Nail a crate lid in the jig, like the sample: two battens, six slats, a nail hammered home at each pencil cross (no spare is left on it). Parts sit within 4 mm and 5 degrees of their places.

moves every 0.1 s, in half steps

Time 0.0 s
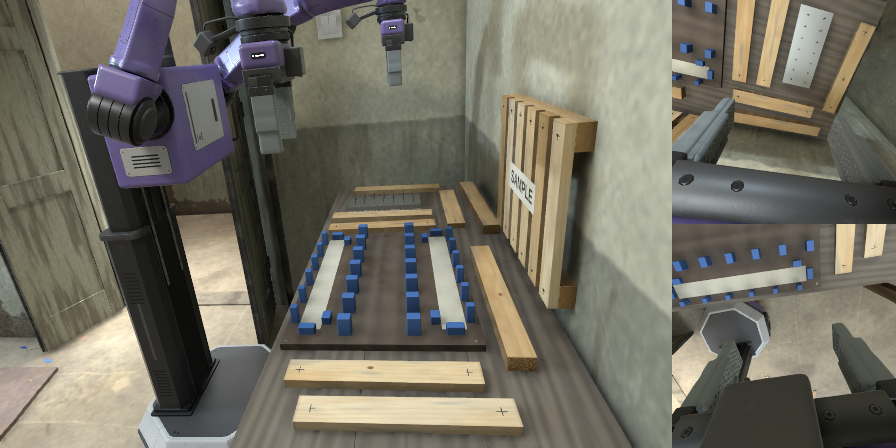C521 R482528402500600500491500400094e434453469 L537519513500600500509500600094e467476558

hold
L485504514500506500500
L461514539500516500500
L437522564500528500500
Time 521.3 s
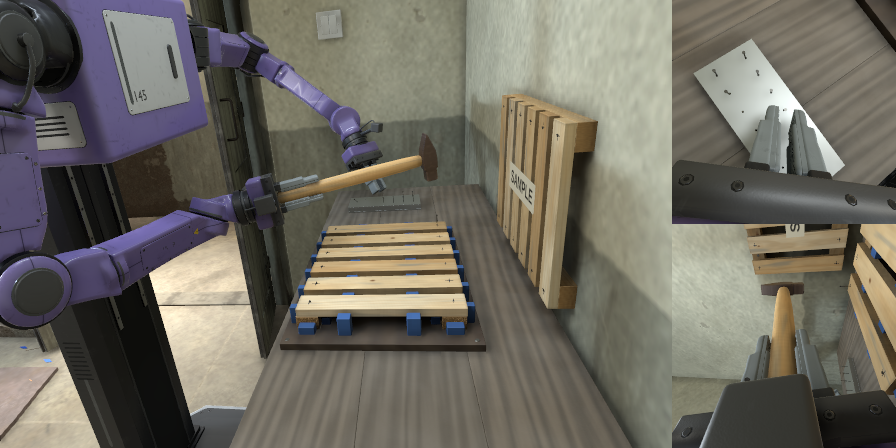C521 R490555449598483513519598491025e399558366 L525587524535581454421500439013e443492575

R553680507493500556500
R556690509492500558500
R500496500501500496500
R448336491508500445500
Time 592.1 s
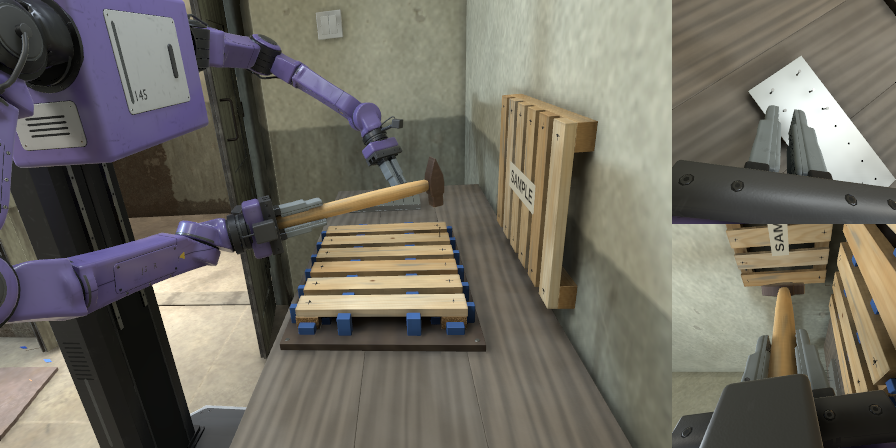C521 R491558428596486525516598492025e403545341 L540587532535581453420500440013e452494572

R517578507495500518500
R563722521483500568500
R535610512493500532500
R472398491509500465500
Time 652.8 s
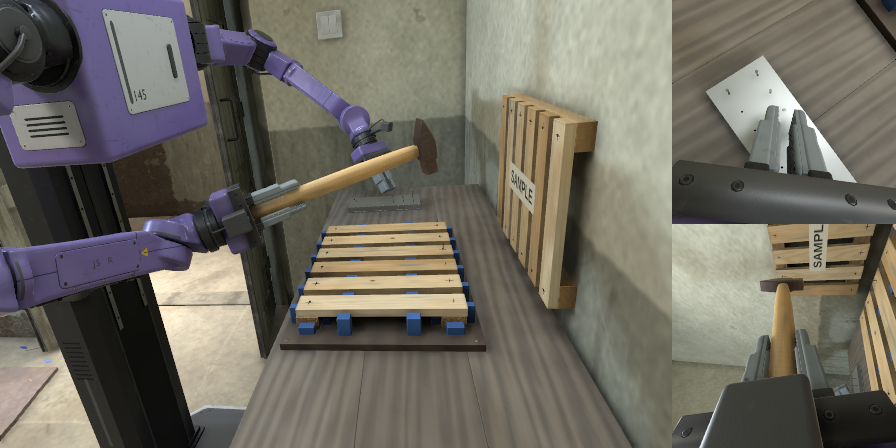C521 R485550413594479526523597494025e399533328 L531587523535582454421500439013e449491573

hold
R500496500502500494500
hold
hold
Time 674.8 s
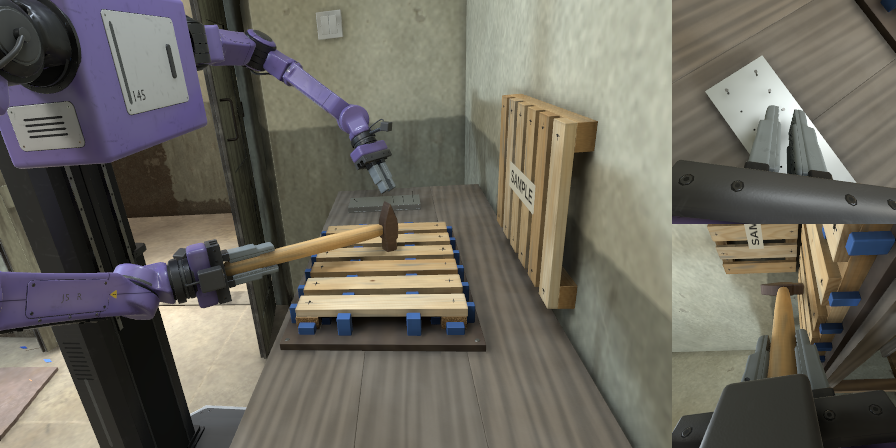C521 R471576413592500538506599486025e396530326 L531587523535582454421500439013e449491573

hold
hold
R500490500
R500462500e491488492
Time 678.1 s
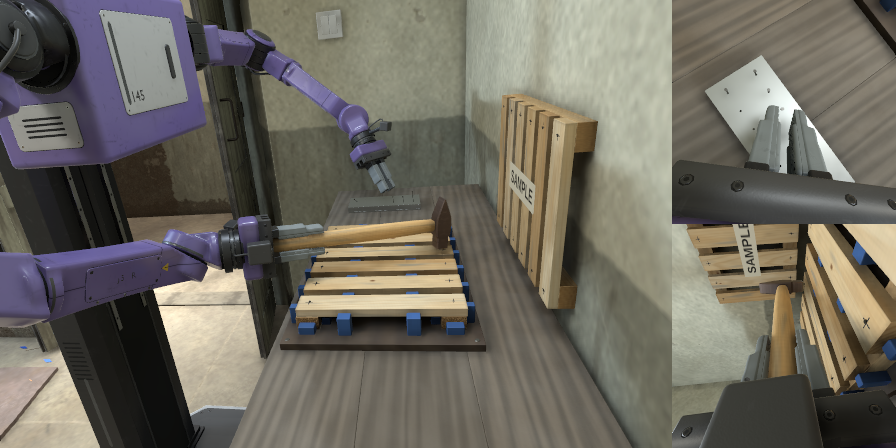C521 R493572416596507526496599486025e405537332 L531587523535582454421500439013e449492573

R426318481515498442500e460452459
R436334483516500445500
R466418494
hold
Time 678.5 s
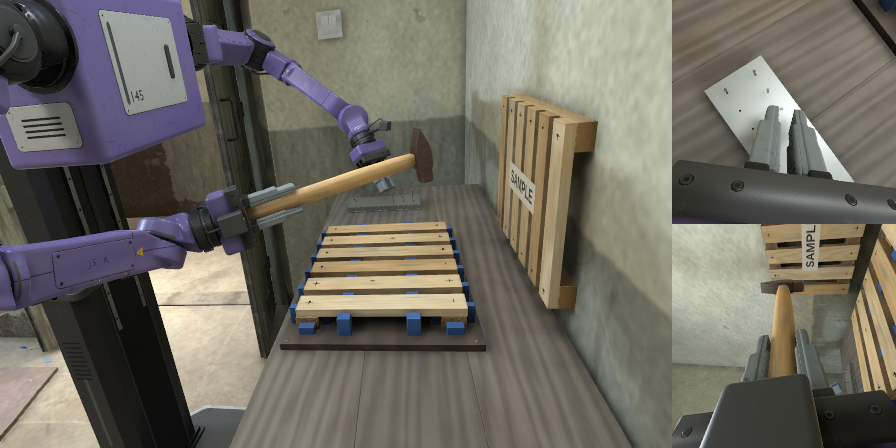C521 R484550413595483526520598492025e400532327 L530586523535581454421500439013e449492573

hold
hold
R497494498500500493500
hold
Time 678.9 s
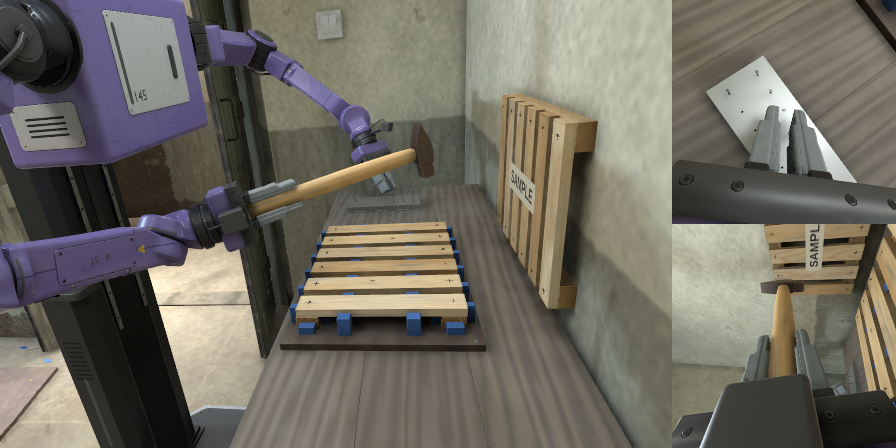C521 R484550414595482526520598493025e400531327 L531587523535582454421500439013e449492573

hold
R553638514490500539500
R590746528480500576500
R551646518490500544500e524538533
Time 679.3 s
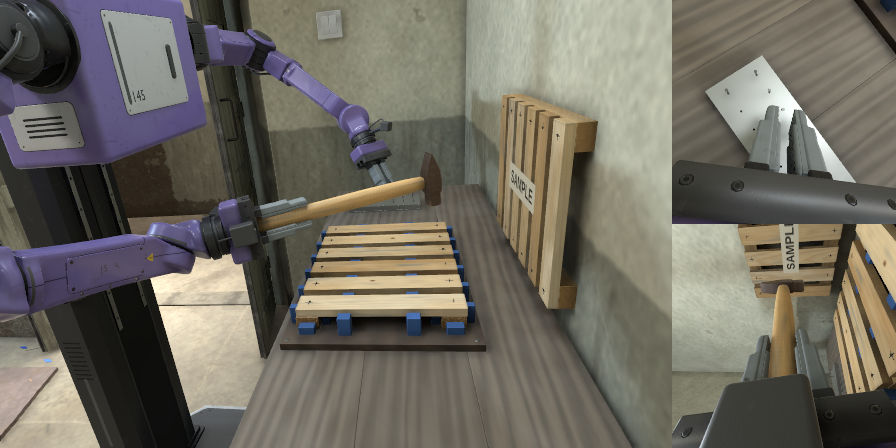C521 R490565415596499526504599488025e403535330 L531587523535582454421500439013e449492573

R472420495508498471500e484482484
R425318483516498441500
R440340486514498447500
R508534506499500504500
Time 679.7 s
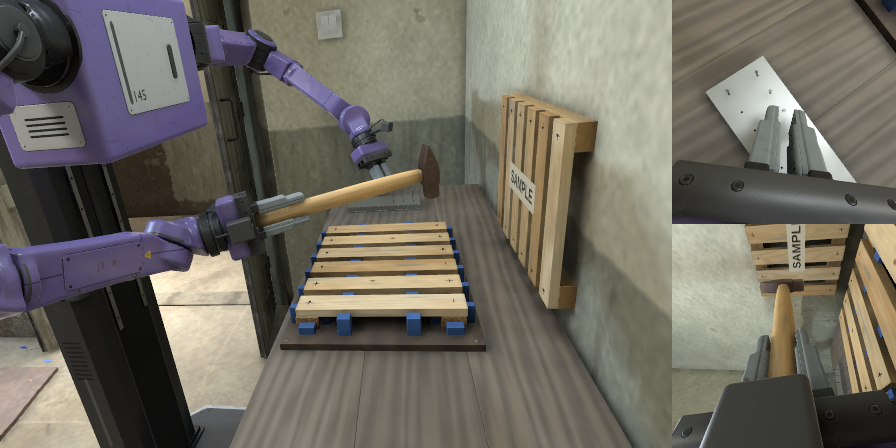C521 R485553414595485527517598491025e400532327 L531587523535582454421500439013e449492573

R577714521484500566500
R556646517488500545500e540530527
R480434494507500476500e502478482
R428320482516500441500e477450455
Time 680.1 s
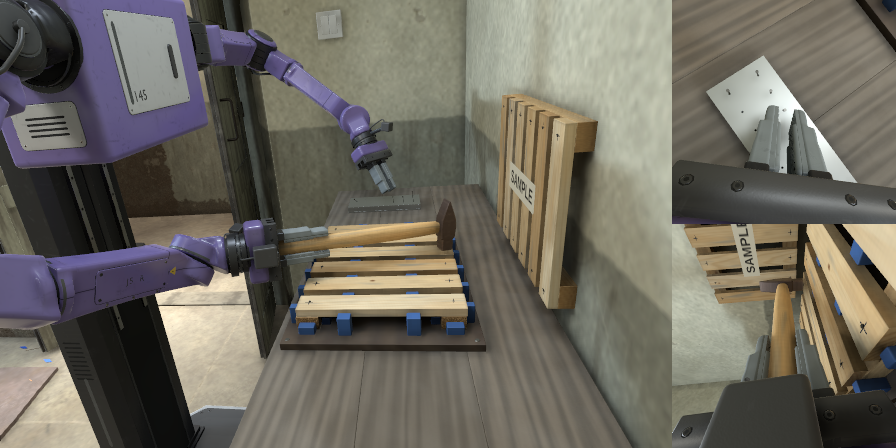C521 R492571416596505527499599486026e405536331 L532587523535582454421500439013e449491573

R438338484514500447500e477460463
R507530505499500504500e508514510
R577712521482500565500e541554550
R558644515490500544500e523536530
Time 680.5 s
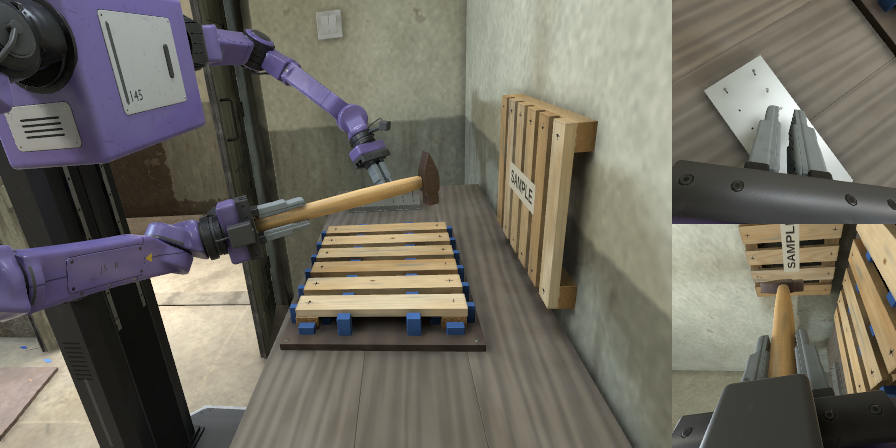C521 R489564415596498527505599488025e404534329 L530586523535581454421500439013e449491573

R482432495508500474500e487486487
R428320482516498441500e465454459
R435336485514500447500
R505530503501500503500
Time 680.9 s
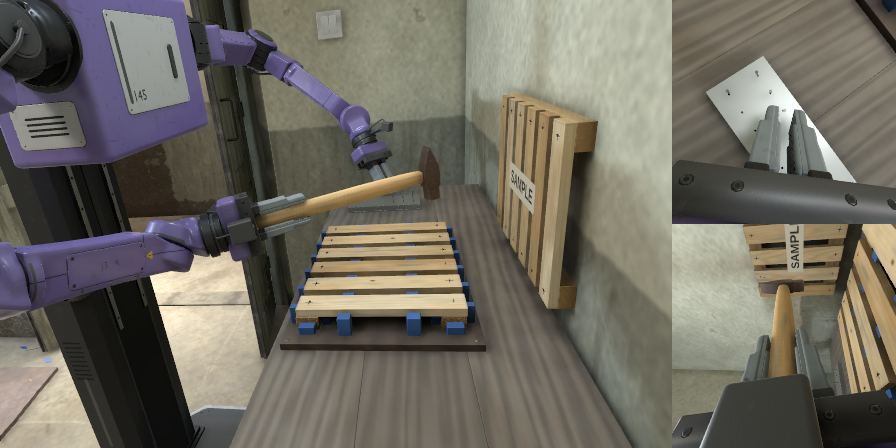C521 R485553414595486527517598491025e402532327 L531587523535582454421500439013e449491573

R576712523482500565500
R558644515490500544500e523536530
R482432495505500475500e486484485
R429318480516500441500e462454460
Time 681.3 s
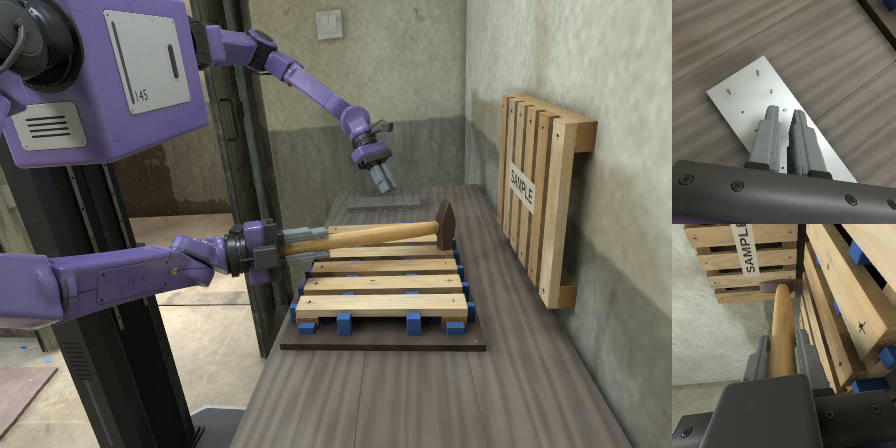C521 R492571416596505527499599486026e405536331 L532587523535582454421500439013e449492573

R438336484514500447500e469462464
R507530505501500503500
R576714523484500566500
R556644517490500544500
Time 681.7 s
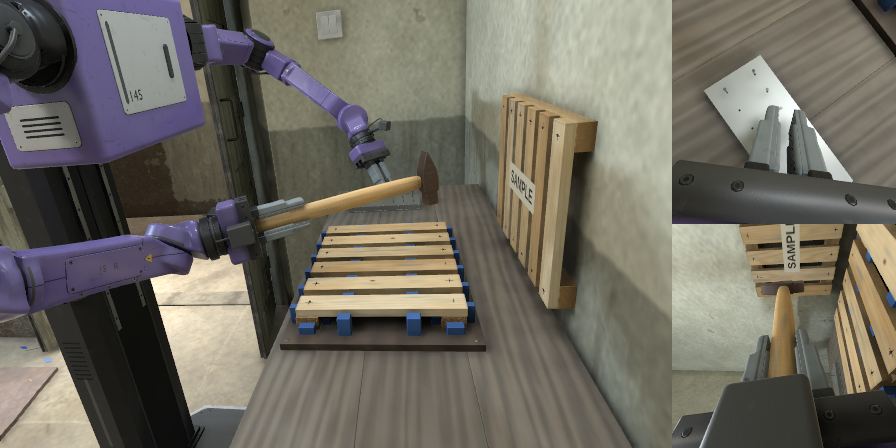C521 R489564415596498526506599488025e404535329 L531586523535581454421500439013e449491573

R482432495507500476500e487486487
R428318482516498441500e463454458
R434326484514500444500
R462410491
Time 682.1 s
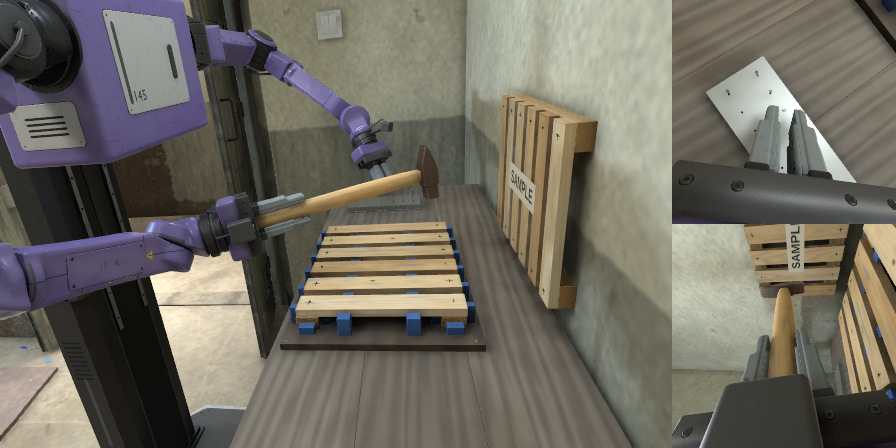C521 R485553414595485527518598491025e402532327 L531587523535582454421500439013e449492573

R491468499503500488500
hold
hold
hold
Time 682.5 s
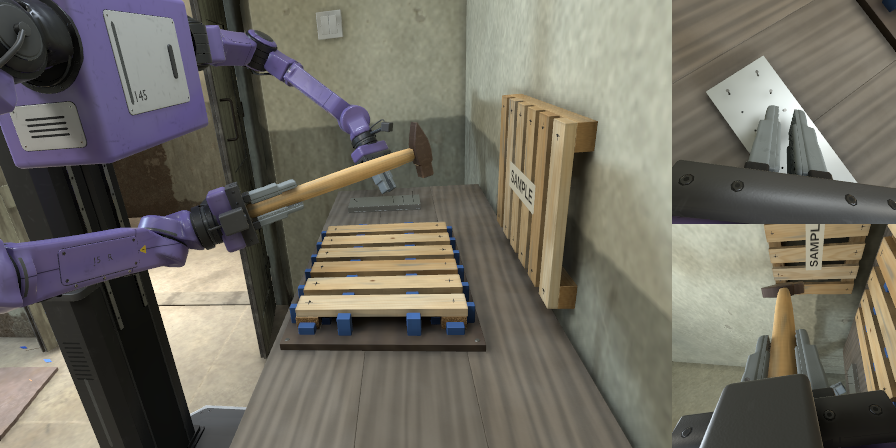C521 R485550414595482526520598492025e401531326 L532587523535582454421500439013e449492573

hold
hold
R469526481503498502500
R437554462504496512500
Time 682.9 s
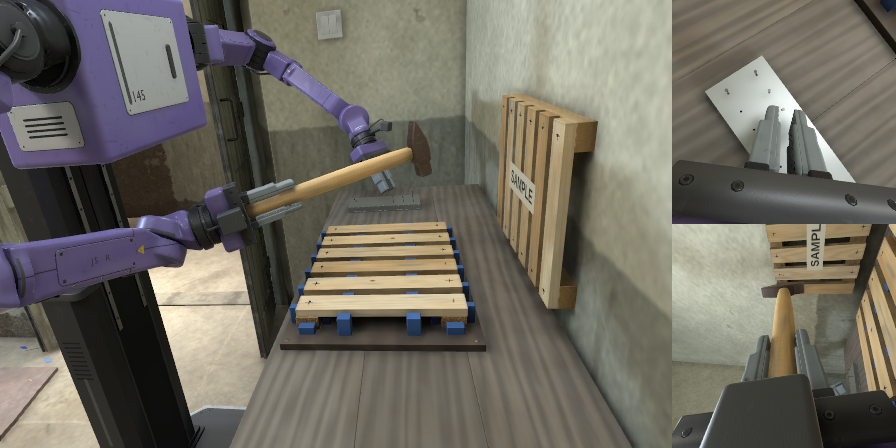C521 R483550413595482527520598493025e401531326 L531587523535582454421500439013e449492573

R406578443505494521500
R397586437505494525500
R412600448505496521500
R435608460504498515500
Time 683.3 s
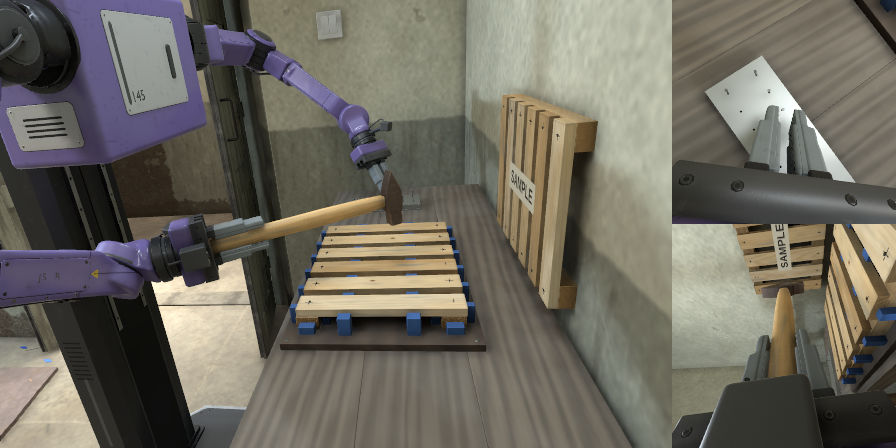C521 R469564404595495529507600495025e395522321 L531587523535582454421500439013e449492573

R463588477
R481558489
hold
R497510501500500500510
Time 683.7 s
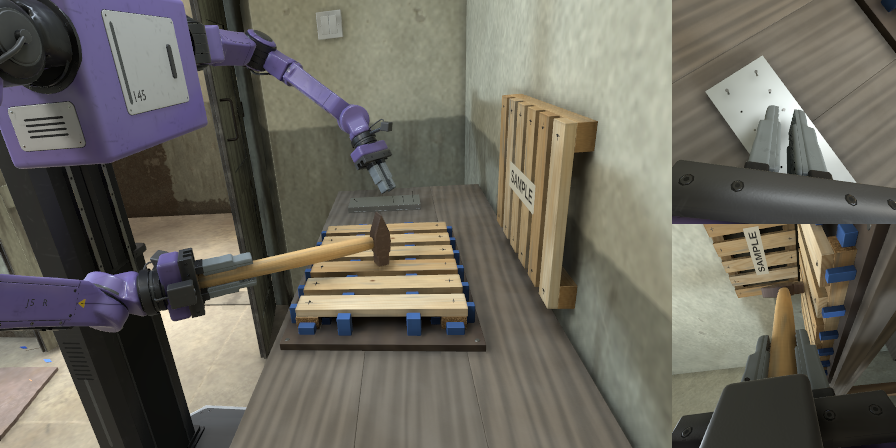C521 R464575402596499530502600496025e394524322 L531587523535582454421500439013e449492573

R499500502500500500505
R500500500
hold
hold
R506500502494500498500
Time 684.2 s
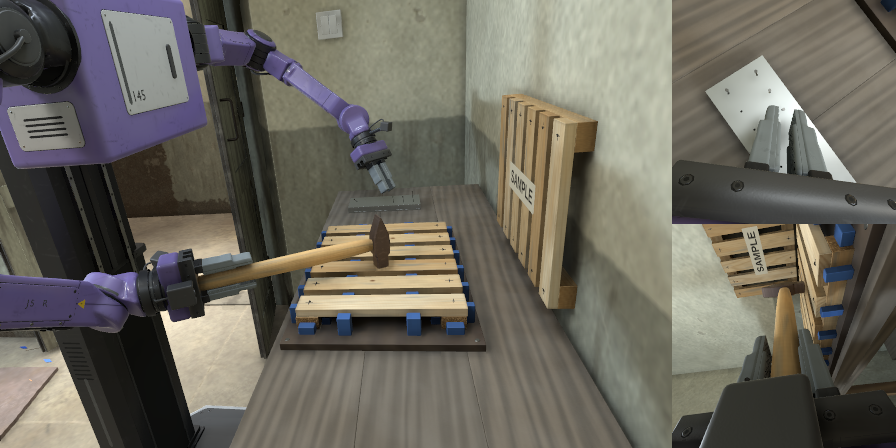C521 R464576402596500530502600496030e394524322 L531587523535582454421500439013e449492573

R514500505488500497500
R520500506483500493500
R523500506483500493500
R517500504
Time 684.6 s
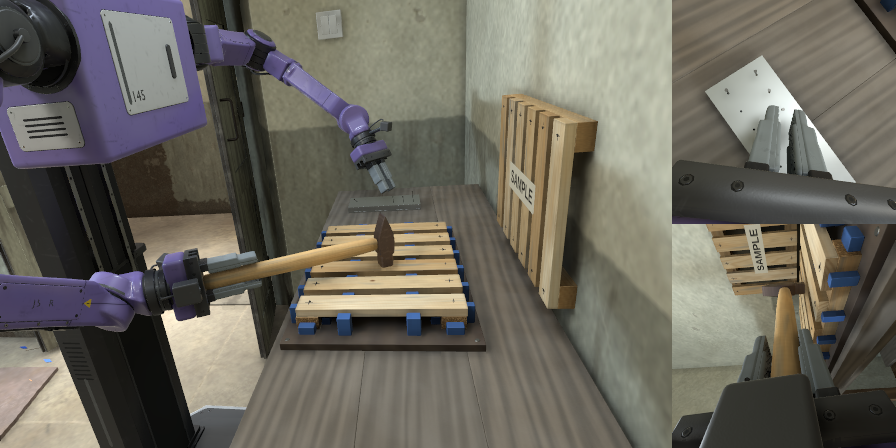C521 R466576402596499530504599488030e395525322 L531587523535582454421500439013e449492573

R511500502492500497500e496504502
hold
hold
R500498500
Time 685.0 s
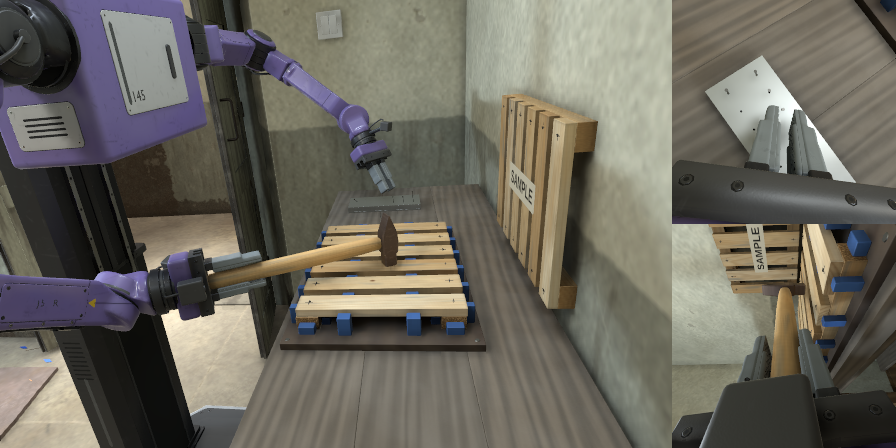C521 R468576403595499530505599485030e395525323 L531587523535582454421500439013e449492573

R500498500500500500470
hold
hold
R500498500
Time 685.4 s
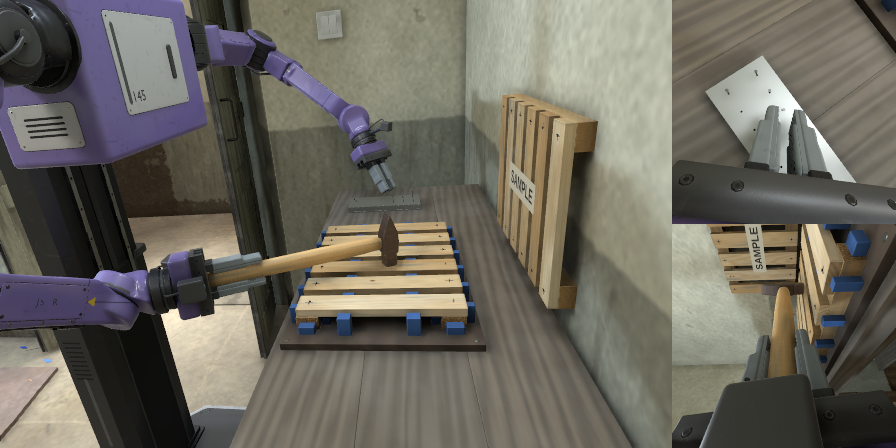C521 R468576403595500530504599485025e395525322 L531587523535582454421500439013e449492573

hold
hold
R500492500
R500462500
R500432500
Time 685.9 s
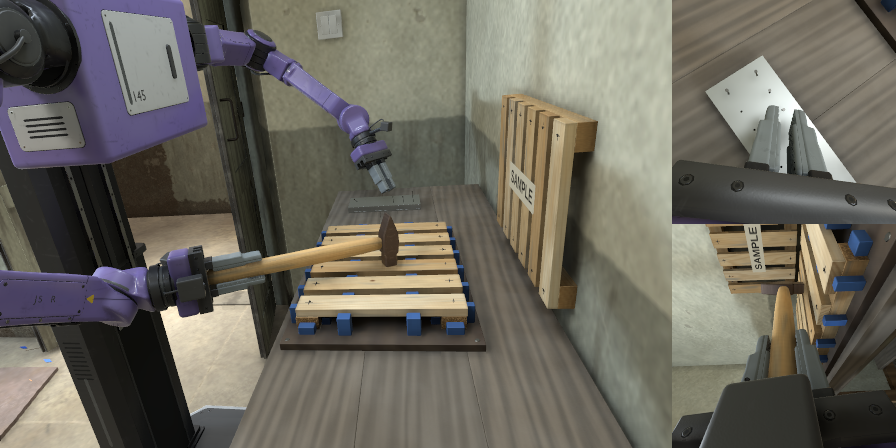C521 R468574403595502530503599484025e395524322 L531587523535582454421500439013e449492573

R500432500
R500452500
hold
R500490500
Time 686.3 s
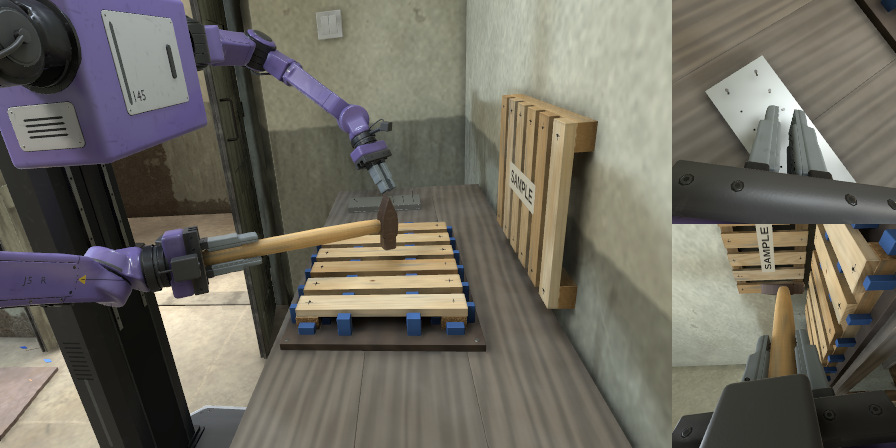C521 R468567403595502530503599485025e394519319 L531587523535582454421500439013e449492573

hold
hold
L505518493505500503500
L506534487510500507500
L506540487
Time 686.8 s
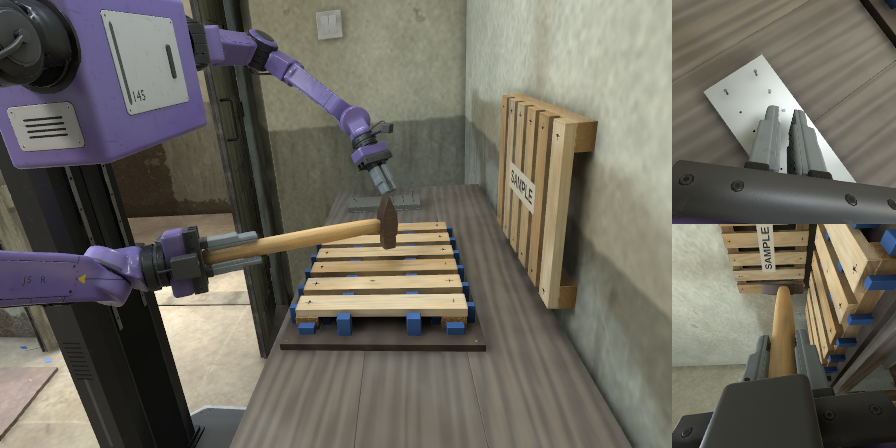C521 R467566403595502530503599484025e394519319 L532589522534583455421500439013e452492572

L504532491507500505500
L501518498
hold
L499502502
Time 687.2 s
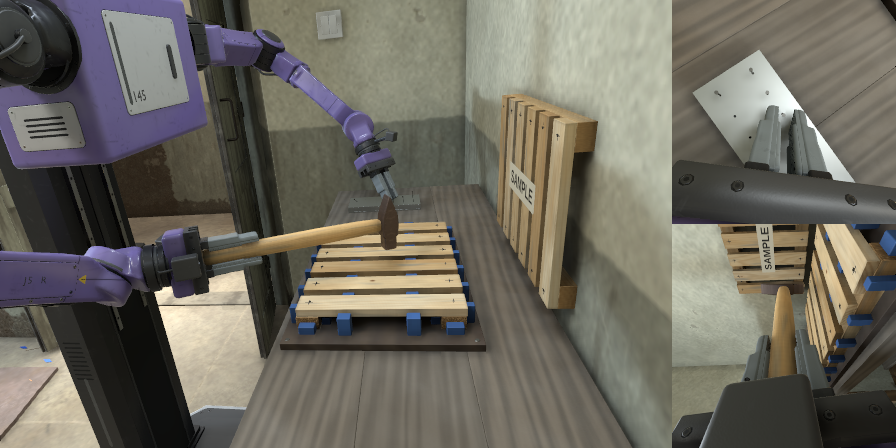C521 R468567403595502530503599485025e394519319 L532593521532585458421500439013e455492570

hold
L500500500500500500495
hold
hold
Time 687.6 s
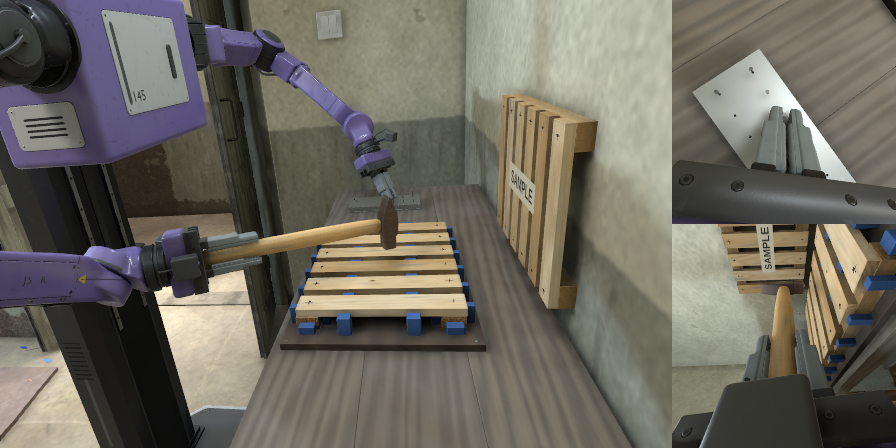C521 R468567403595502530503599485025e394519319 L532593521532585458421500439006e455492570

L500500500500500500497
hold
hold
hold
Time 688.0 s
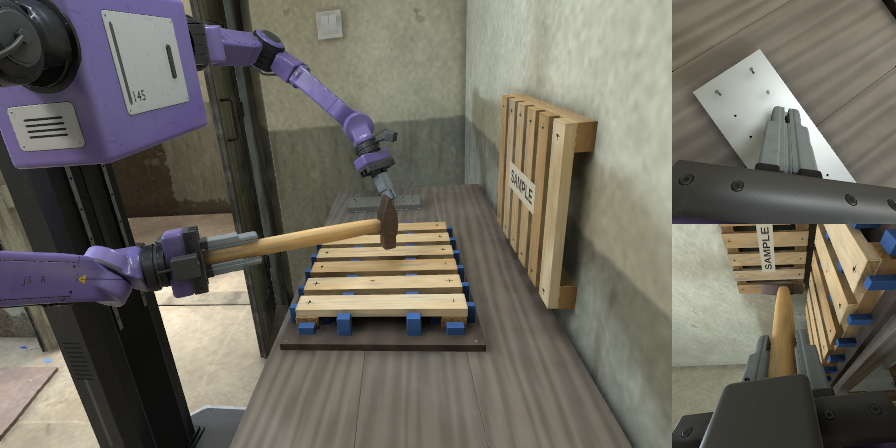C521 R468567403595502530503599485025e394519319 L532593521532585458421500439002e455492570

L498500499500500500497
hold
hold
L500500500500500500504
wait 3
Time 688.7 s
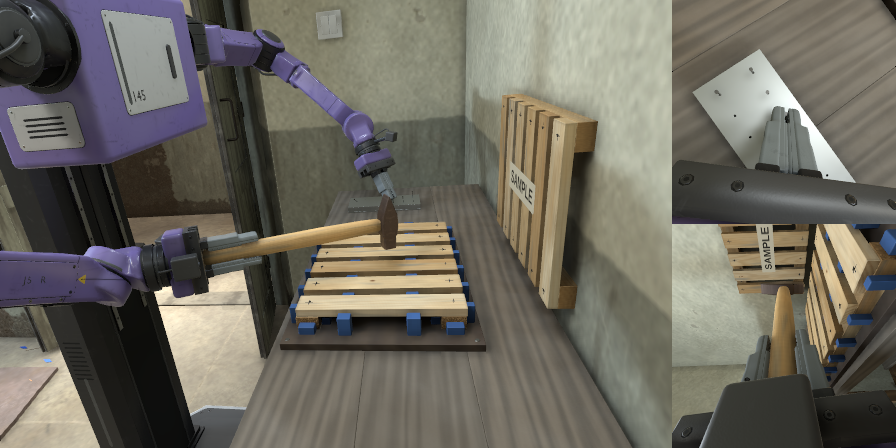C521 R468567403595502530503599485025e394519319 L532593521532585458421500439002e455492570

L500500500500500500511
hold
hold
hold
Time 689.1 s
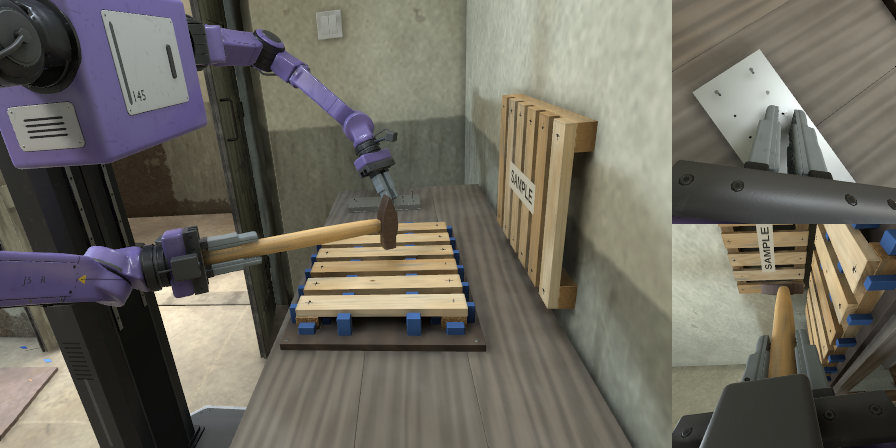C521 R468567403595502530503599485025e394519319 L532593521532585458421500439013e455492570

L498486503497500498500
L495464511492500494500
L493454514490500493500
L492464512492500494500
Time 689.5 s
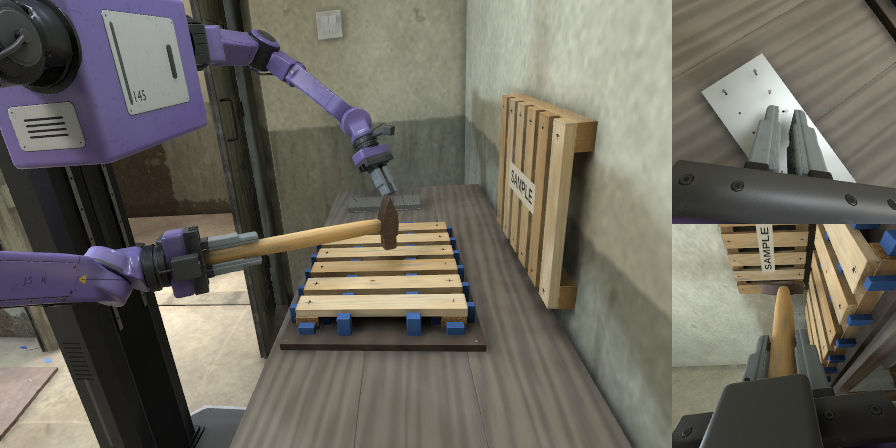C521 R468567403595502530503599485025e394519319 L532588523534582455421500439013e452492572

L495480507
hold
L501498498
hold
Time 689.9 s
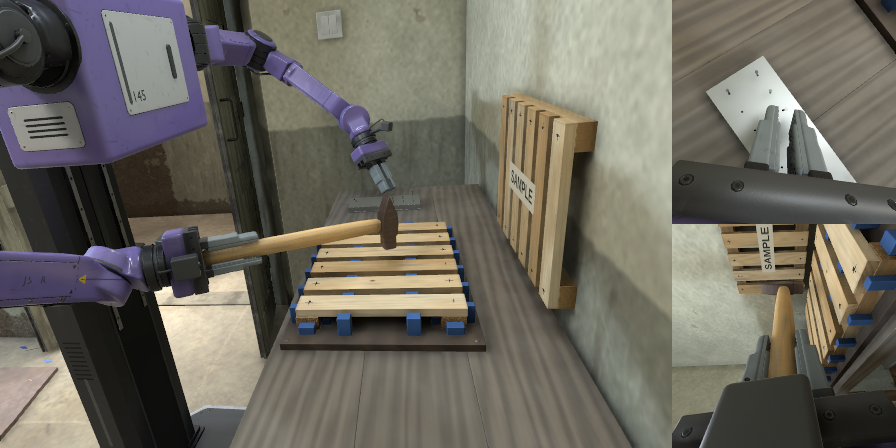C521 R468567403595502530503599485025e394519319 L531587523535582454421500439013e449492573

hold
hold
L502518494505500503500
L503534488510500507500
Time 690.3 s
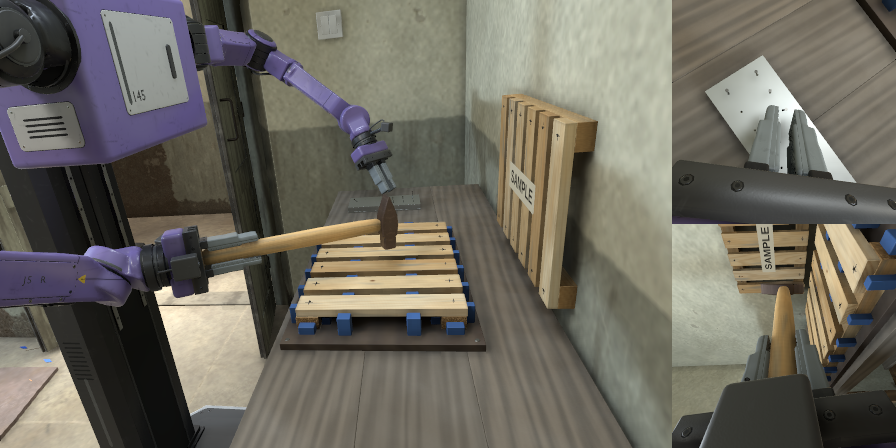C521 R467566403595502530503599485025e394519319 L531588523534582455420500439013e450492573

L503540488510500507500
L503532492
hold
hold
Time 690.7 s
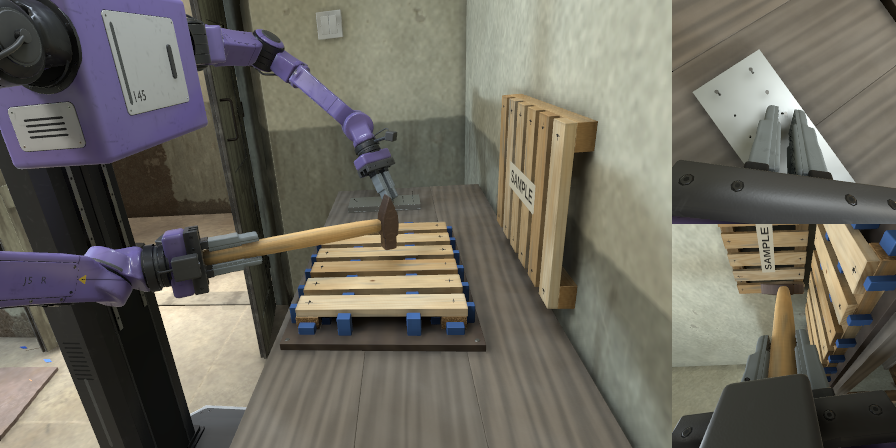C521 R468567403595502530503599485025e394519319 L532593521532585458421500439013e455492570

L497502501
hold
L498500499500500500495
hold
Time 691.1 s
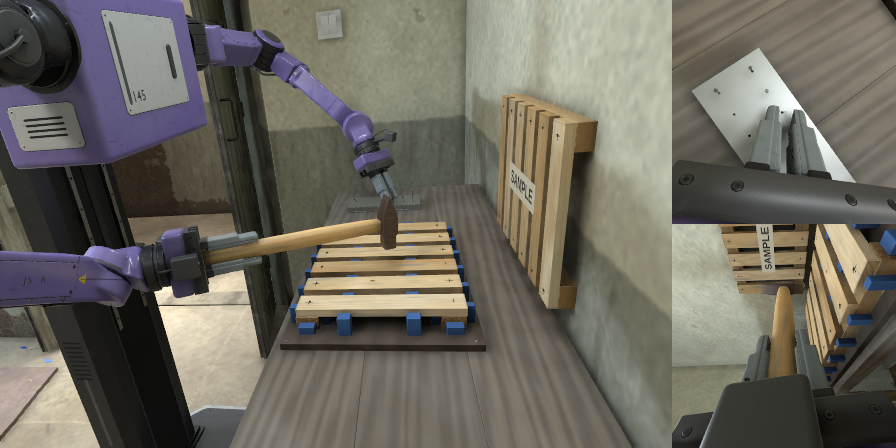C521 R468567403595502530503599485025e394519319 L532593521532585458421500439007e455492570

hold
L499500502500500500497
hold
hold
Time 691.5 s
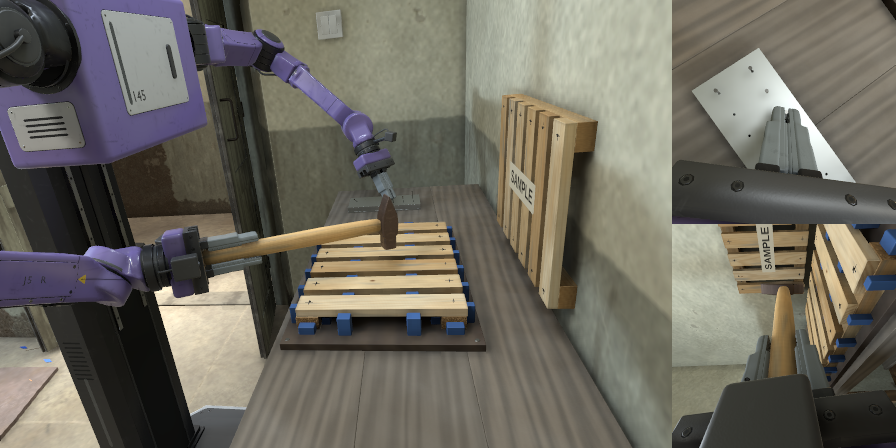C521 R468567403595502530503599485025e394519319 L532593521532585458421500439002e455492570

hold
L500500500500500500497
hold
hold
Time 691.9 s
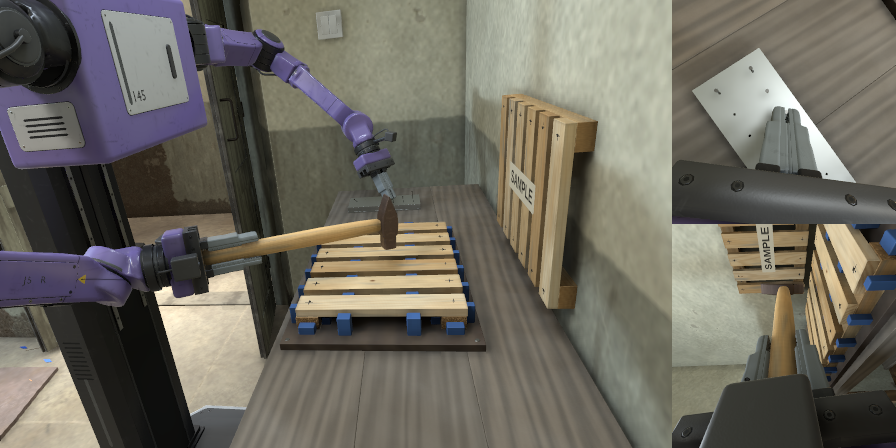C521 R468567403595502530503599485025e394519319 L532593522532585458421500439002e455492570

R535490488504500491500 L500494500490502493504
R570482472505500486500 L502486501481502485500
R600476459504500483500 L501478503481500485500
R608478455505500482500 L502476501486500488500
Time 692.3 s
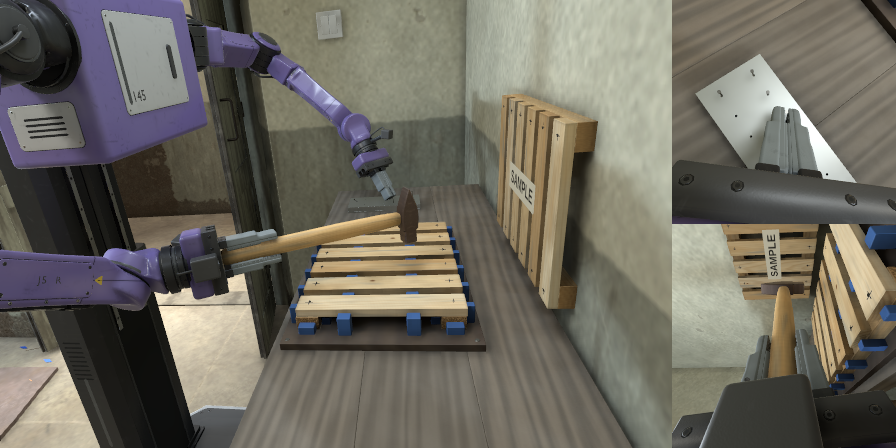C521 R478565399595498530507599486025e397519319 L532591522537579451420500440002e452494572

R601496458504500483500 L505480496488500492500
R587514465506500485500 L507490490487500491500
R557520476503500488500e516530516 L507498490
R531512487 L503508495
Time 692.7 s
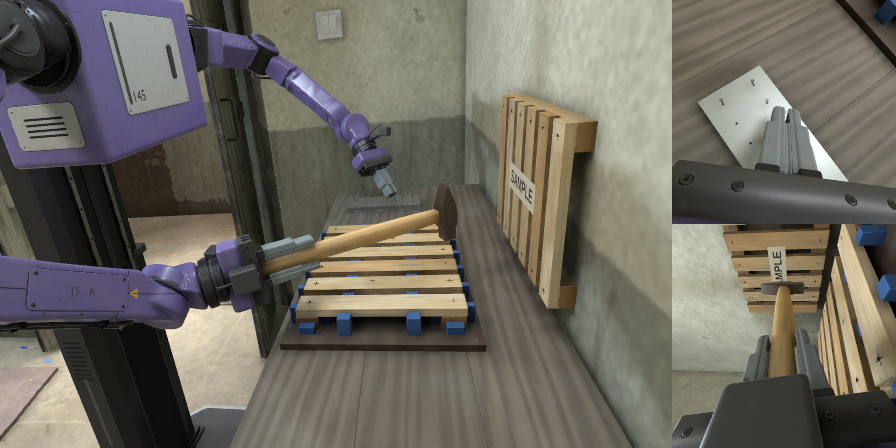C521 R491566393595492531513598488025e401521320 L533589520540574447420500440002e450494572

L501520498
L500532500
L498530499
L499520502500500500504
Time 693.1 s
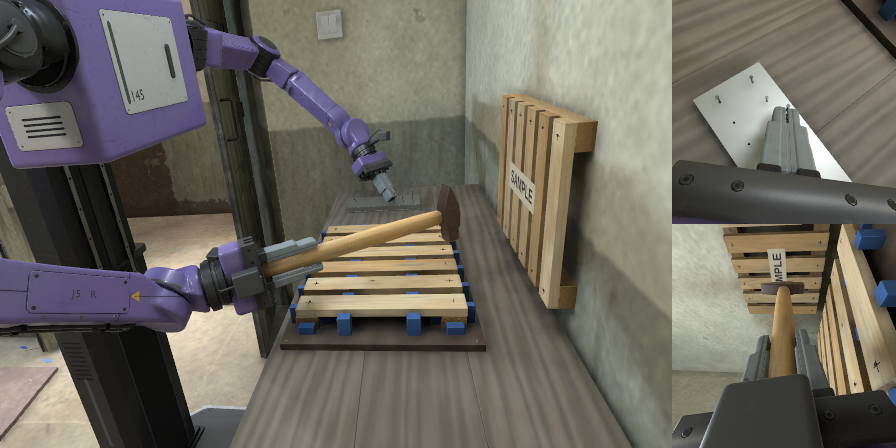C521 R491567393595491530513598487025e401522320 L533592520541573446420500440001e452496571

L503470499500500500490
L501430491
L505412457502504501500
L502426419502508501500
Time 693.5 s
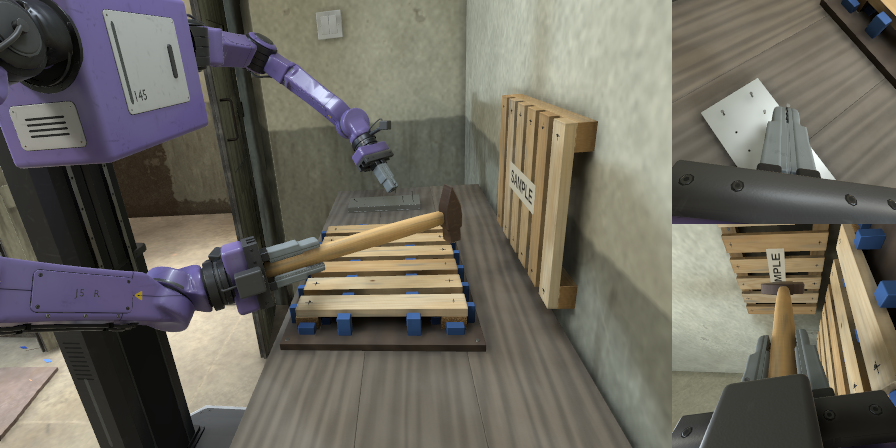C521 R492567393595492530513598487025e401522320 L534584518540574446420500440001e449493573

L505454382502512501500
L509478363502514501500
R503498499 L511492355502514501500
L511496353502514501500
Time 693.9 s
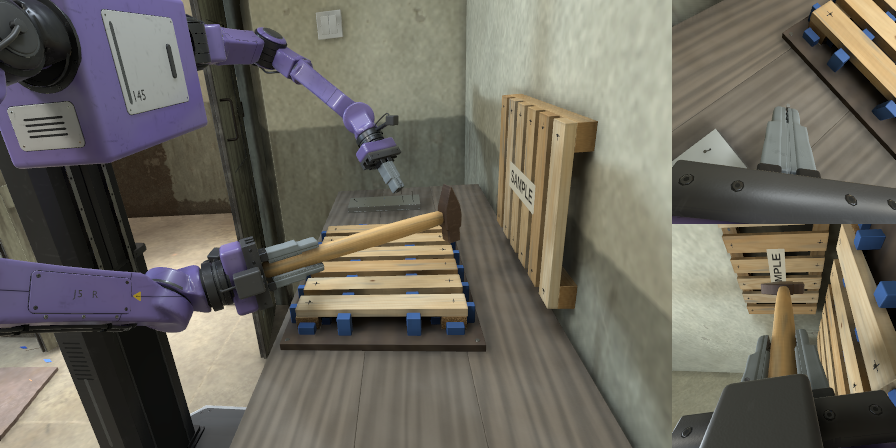C521 R492567393595492530513598487025e401522320 L535580497536575444416500446001e457491569

L508496353502514501500
L507496352503516499500
L508498353503516499500
L508498353502516501500
